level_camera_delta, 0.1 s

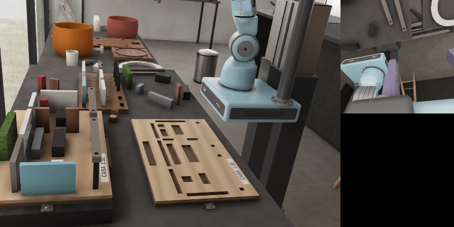R -33 172 1650, 0 100 0, -22 0 98, 72. Base. Camera 508, 4 40 92, 99 -11 0

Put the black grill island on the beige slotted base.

R500500500500500500467
